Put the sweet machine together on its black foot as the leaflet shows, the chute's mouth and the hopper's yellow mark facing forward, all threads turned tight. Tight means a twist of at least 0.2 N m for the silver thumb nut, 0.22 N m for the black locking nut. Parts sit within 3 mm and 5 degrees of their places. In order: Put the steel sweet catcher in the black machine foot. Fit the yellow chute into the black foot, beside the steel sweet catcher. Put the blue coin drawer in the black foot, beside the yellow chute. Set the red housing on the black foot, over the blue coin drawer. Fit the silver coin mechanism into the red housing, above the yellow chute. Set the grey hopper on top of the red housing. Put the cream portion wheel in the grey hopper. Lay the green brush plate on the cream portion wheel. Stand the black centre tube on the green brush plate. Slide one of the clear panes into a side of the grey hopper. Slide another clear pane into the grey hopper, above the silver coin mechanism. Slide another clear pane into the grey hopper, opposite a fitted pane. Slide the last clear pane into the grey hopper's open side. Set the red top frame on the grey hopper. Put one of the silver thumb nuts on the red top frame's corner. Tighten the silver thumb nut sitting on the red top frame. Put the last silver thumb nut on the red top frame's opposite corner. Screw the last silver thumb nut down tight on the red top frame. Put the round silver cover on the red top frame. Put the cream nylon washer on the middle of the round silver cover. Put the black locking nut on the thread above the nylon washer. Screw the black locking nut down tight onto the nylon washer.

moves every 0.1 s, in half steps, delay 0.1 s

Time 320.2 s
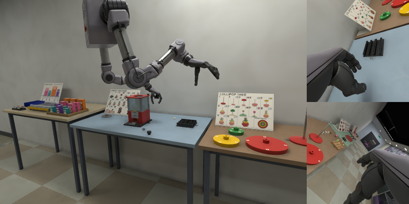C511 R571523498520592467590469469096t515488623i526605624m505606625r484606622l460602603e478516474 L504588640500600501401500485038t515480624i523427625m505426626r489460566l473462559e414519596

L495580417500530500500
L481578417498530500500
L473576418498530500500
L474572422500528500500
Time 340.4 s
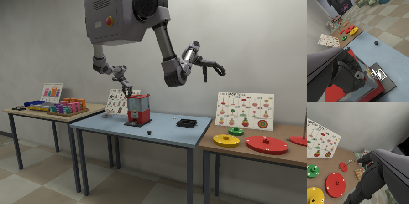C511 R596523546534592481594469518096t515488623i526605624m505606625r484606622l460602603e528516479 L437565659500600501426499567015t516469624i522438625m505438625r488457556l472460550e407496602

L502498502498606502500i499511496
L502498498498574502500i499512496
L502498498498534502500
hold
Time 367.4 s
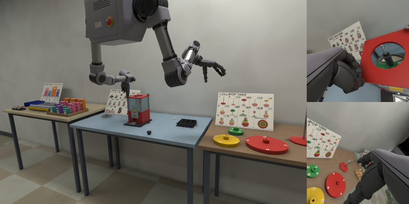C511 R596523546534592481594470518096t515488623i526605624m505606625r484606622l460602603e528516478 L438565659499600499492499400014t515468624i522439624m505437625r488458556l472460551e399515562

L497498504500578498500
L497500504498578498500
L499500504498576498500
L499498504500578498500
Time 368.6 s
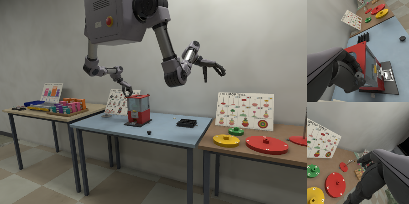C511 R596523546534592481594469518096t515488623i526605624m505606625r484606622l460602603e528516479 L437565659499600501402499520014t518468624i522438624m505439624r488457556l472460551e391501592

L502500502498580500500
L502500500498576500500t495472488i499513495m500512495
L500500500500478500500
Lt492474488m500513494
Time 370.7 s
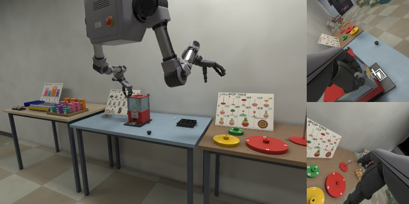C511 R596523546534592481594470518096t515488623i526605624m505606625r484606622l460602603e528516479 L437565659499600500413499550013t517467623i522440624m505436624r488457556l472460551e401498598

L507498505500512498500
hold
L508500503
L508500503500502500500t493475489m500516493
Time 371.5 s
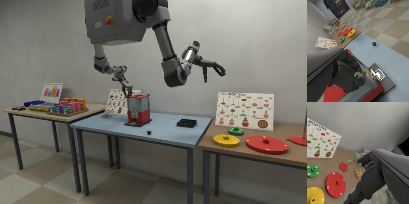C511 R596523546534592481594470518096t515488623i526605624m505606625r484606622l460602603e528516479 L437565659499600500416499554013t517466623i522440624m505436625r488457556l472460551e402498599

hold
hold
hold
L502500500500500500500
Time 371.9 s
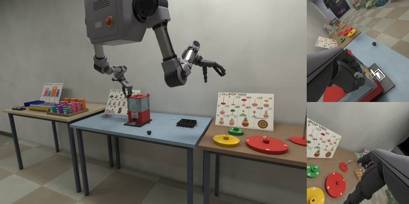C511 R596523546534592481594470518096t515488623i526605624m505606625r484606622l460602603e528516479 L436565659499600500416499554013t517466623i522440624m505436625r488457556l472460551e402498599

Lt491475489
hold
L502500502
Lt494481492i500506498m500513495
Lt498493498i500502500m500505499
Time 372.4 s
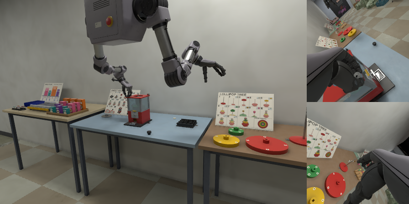C511 R596523546534592481594470518096t515488623i526605624m505606625r484606622l460602603e528516479 L436565658499600500416499554014t516467623i522440624m505435625r488457556l472460551e401498599

Lt500501500i500499500m500501500
Lm500499500
Lt499501500i500499500
Li500499500m500499500
Lt498503500i500497500m500497500
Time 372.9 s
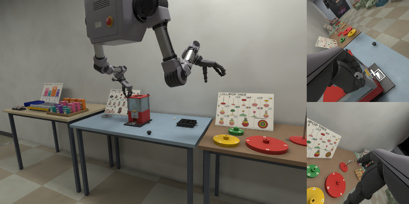C511 R596523546534592481594470518096t515488623i526605624m505606625r484606622l460602603e528516479 L436565659499600500416499554018t517469624i522438624m505434625r488457556l472460551e402498599

Lt498508500i501492500m500493500r500501503l500501502
Lt498510500i501489501m500492500r500502506l501502505
Lt499507500m500493500r500503507l501502506
L500496500t500502501i500498501m500495501r500501506l500502506
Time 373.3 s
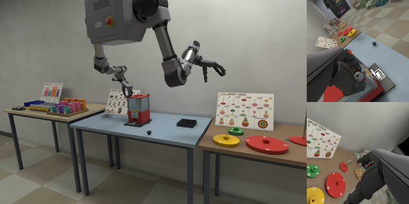C511 R596523546534592481594470518096t515488623i526605624m505606625r484606622l460602603e528516479 L437565659499600500416499554036t515478624i523428625m505426625r489460562l473462556e402498599

L502482502500502500500m500499501r500500504
L503466506m500503500r500500503l500500503
L496464516m500505500
L485472524l500500501
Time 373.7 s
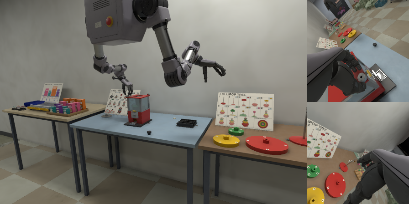C511 R596523546534592481594470518096t515488623i526605624m505606625r484606622l460602603e528516479 L436559661499600501416499555034t515478625i523429625m505428625r489460566l473462559e401497600

L480484530
L480494528
L490500515
L495500505
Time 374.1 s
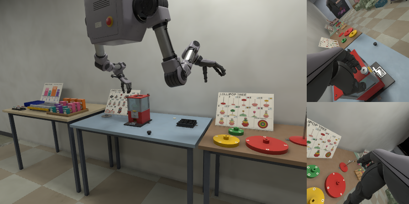C511 R596523546534592481594469518096t515488623i526605624m505606625r484606622l460602603e528516479 L433558666500600500416500555033t515477625i523429625m505429625r489460566l473462560e403493605

hold
L500500500
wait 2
L509500493500476500500t500503500i500497500m500497500
L519500482500454500500t500507500i501493500m500493500
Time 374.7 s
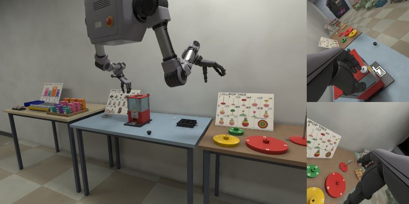C511 R597523546534592481594470518096t515488623i526605624m505606625r484606622l460602603e528516479 L433557666499600500416499554033t515478625i523429625m505429625r489460566l473462560e401494603

L522502471500442500500
L524502471502438498500
L520500468500434498500
L515500464501432496500
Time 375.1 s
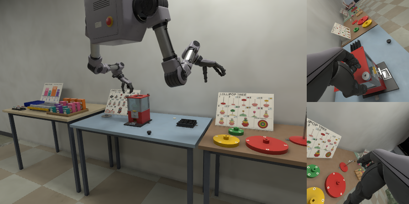C511 R597523546534592481594470518096t515488623i526605624m505606625r484606622l460602603e528516479 L438558660498600500401498514046t515484625i523422625m505422625r489460566l473462560e386500590

L507500463501434496500
L497500461500436498500
L487500458502434498500
L482500455502434498500
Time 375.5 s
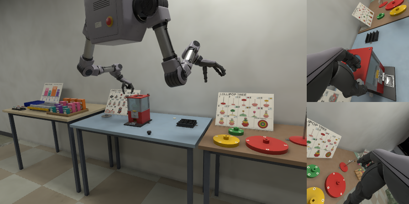C511 R597523546533592481594470518096t515488623i526605624m505606625r484606622l460602603e528516478 L438558651499600500408499460047t515484625i523422625m505422625r489460566l473462560e373502575

L474500454500436498500
L466500453500436498500
L456502450500436500500
L447502446500434500500
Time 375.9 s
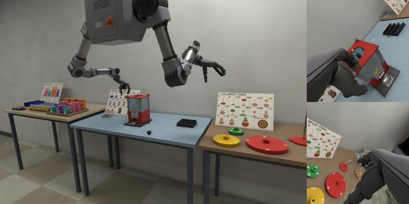C511 R596523546533592481594470518096t515488623i526605624m505606625r484606622l460602603e528516478 L431558641500600500437500422047t515484625i523422625m505422625r489460566l473462560e365502559

L437506443500434500500
L429512442500434500500
L423530441500434500500
L419552441500436500500
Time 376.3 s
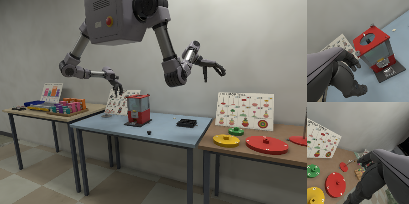C511 R596523546533592481594470518096t515488623i526605624m505606625r484606622l460602603e528516478 L418559631501600500475500403047t515484625i523422625m505422625r489460566l473462560e359498542

L422578447500446502500
L425596454500454502500
L431604457500460502500
L433604459500462500500
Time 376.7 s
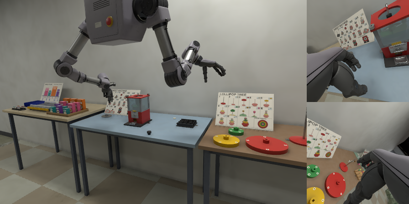C511 R596523546534592481594470518096t515488623i526605624m505606625r484606622l460602603e528516479 L400579619500600500516500401047t515484625i523422625m505422625r489460566l473462560e363500530

L435602459500464500500
L435602461500464500500
L435600461500464500500
L442588466500468500500
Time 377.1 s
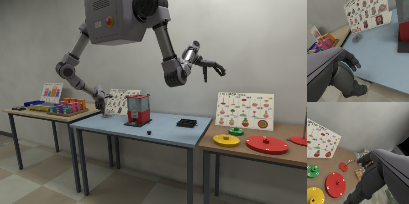C511 R597523546534592481594469518096t515488623i526605624m505606625r484606622l460602603e528516479 L386600611501600500541500409047t515484625i523422625m505422625r489460566l473462560e370504528

L453572472500472500500
L467554477500480500500
L481530489500488502500
hold
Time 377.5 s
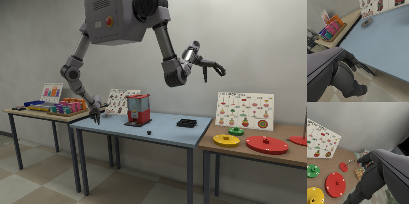C511 R596523546534592481594470518096t515488623i526605624m505606625r484606622l460602603e528516479 L379612606500600500555500416047t515484625i523422625m505422625r489460566l473462560e374507530

L500500500
hold
hold
B503503500
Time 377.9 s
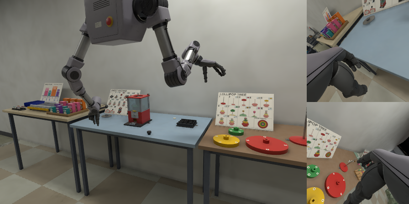C511 R596523546534592481594470518096t515488623i526605624m505606625r484606622l460602603e528516479 L379612606500600500555500417047t515484625i523422625m505422625r489460566l473462560e375508530

B509508500
B516514500
B522520501
B529525501
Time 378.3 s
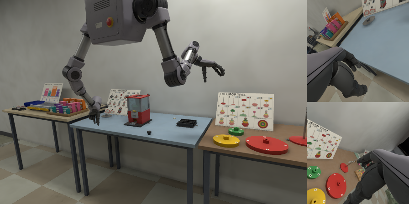C511 R596523554534592481594469518096t515488623i526605624m505606625r484606622l460602603e527516486 L378612613500600500555500417047t515484625i523422625m505422625r489460566l473462560e374508538

B534530501
B539534501
B543538501
B547542501
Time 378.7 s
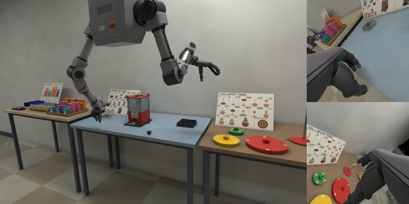C511 R594523572534592481594470518096t515488623i526605624m505606625r484606622l460602603e526516508 L376612631500600500555500417047t515484625i523422625m505422625r489460566l473462560e372508559

B549544501
B551546501
B553547501
B554548502
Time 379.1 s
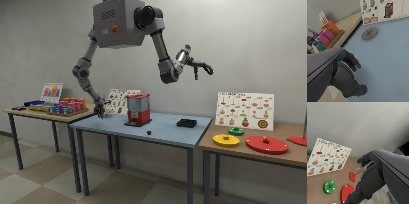C511 R591523601534592481593469518096t515488623i526605624m505606625r484606622l460602603e523516537 L373612660500600500556500417047t515484625i523422625m505422625r489460566l473462560e369508588

B554548502
B552546501
B550544501
B548542501
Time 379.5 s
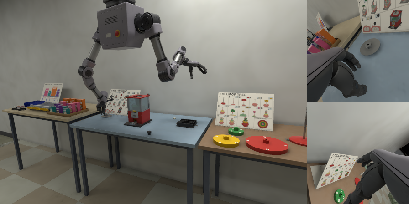C511 R588523636534592481593469519096t515488623i526605624m505606625r484606622l460602603e520516568 L370612693500600500556500417047t515484625i523422625m505422625r489460566l473462560e366508617

B544539501
B539535501
B536532501
B530526501
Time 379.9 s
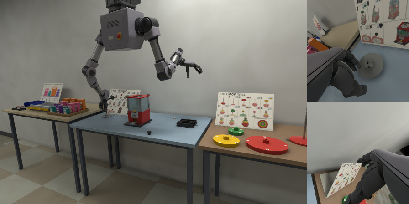C511 R586523657534592481593470519096t515488623i526605624m505606625r484606622l460602603e518516591 L367612714500600500556500417047t515484625i523422625m505422625r489460566l473462560e364508640

B524521501
B517515501
B511510500
hold
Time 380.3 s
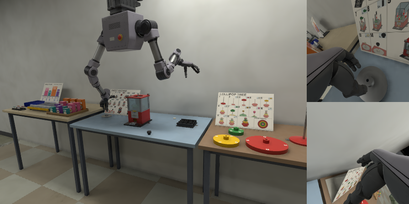C511 R585523671534592481593470519096t515488623i526605624m505606625r484606622l460602603e517516602 L366612727500600500556500417047t515484625i523422625m505422625r489460566l473462560e363508651

hold
L500500498
hold
hold
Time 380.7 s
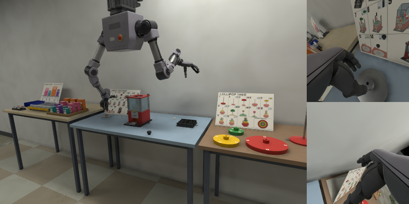C511 R585523670534592481593470519096t515488623i526605624m505606625r484606622l460602603e517516602 L366612727500600500556500417047t515484625i523422625m505422625r489460566l473462560e363508651

hold
L503516492500502500500
L506532487
L506542489
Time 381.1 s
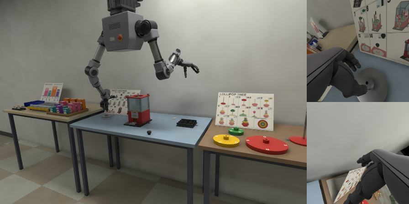C511 R585523670534592481593470519096t515488623i526605624m505606625r484606622l460602603e517516602 L367616725500600500556500417047t515484625i523422625m505422625r489460566l473462560e365509651

L501546496
L500544500
L500538500
L500522500
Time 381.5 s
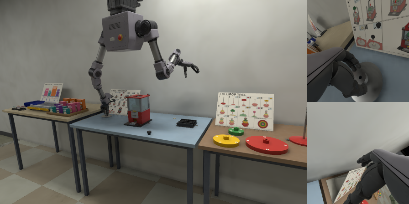C511 R585523670534592481593469519096t515488623i526605624m505606625r484606622l460602603e517516602 L367625725500600500556500417047t515484625i523422625m505422625r489460566l473462560e371512657

L500508500
L500502500500502500500
hold
hold
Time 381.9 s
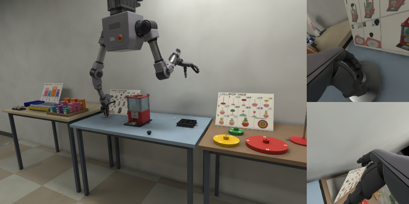C511 R585523670534592481593470519096t515488623i526605624m505606625r484606622l460602603e517516602 L367626725500600500555500416047t515485625i523422625m505422625r489460566l473462560e371512658

Lt500497500i500502500m500502500
Lt500493500i500505500m500505500
hold
Lt500494500i500505500m500505500
Lt500494500i500505500m500505500
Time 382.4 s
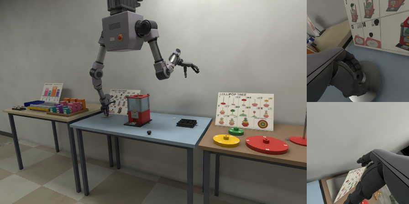C511 R585523670534592481593470519096t515488623i526605624m505606625r484606622l460602603e517516602 L367626725500600500555500416041t515483625i523427625m505427625r489460566l473462560e371512658

Lt500494500i500505500m500505500
Lt500493499i500505500m500505500
Lt500492499i500505500m500505500
Li500505500m500500499
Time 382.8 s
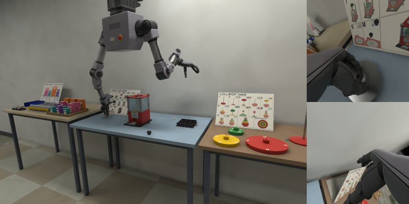C511 R585523670534592481593470519096t515488623i526605624m505606625r484606622l460602603e517516602 L367626725501600500555499416033t514481625i522432625m505432625r489460566l473462560e371512658

Lt501495500i500505500m500499500
Lt501500500i499506500
Lt501493499i500504499m500504499l500500499
L501502496t501485497i499507498m500508498r500500497l500500497
